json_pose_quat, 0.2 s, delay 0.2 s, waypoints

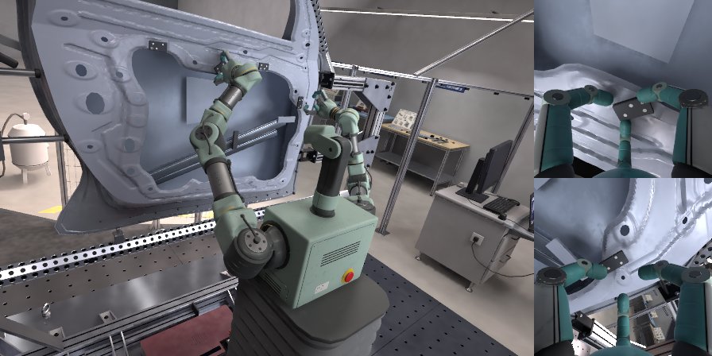R 628 -502 1539, 100 0 8, -4 -87 50, 47, tips 0 -32 132, 27 15 132, -27 16 132. L 697 -60 1642, 98 -20 -5, 10 70 -71, 46, tips 0 29 132, 20 -11 129, -37 -17 134. Base. Camera -467 632 1775, 70 -60 -38, -59 -79 15
{"right": {"position": [0.628, -0.502, 1.539], "rotation": [0.190, 0.657, 0.175, 0.708], "gripper": 0.047, "thumb": [0.000, -0.032, 0.132], "index": [0.027, 0.015, 0.132], "middle": [-0.027, 0.016, 0.132]}, "left": {"position": [0.697, -0.060, 1.642], "rotation": [0.604, -0.210, 0.695, -0.328], "gripper": 0.046, "thumb": [0.000, 0.029, 0.132], "index": [0.020, -0.011, 0.129], "middle": [-0.037, -0.017, 0.134]}, "base": [0.000, 0.000, 0.000]}

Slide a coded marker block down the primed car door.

{"right": {"position": [0.630, -0.502, 1.538], "gripper": 0.048, "thumb": [0.000, -0.033, 0.133], "middle": [-0.028, 0.016, 0.133]}, "left": {"position": [0.704, -0.061, 1.641], "rotation": [0.628, -0.197, 0.672, -0.340], "gripper": 0.004, "thumb": [0.000, 0.016, 0.127], "index": [0.008, -0.005, 0.122], "middle": [-0.006, -0.004, 0.119]}}
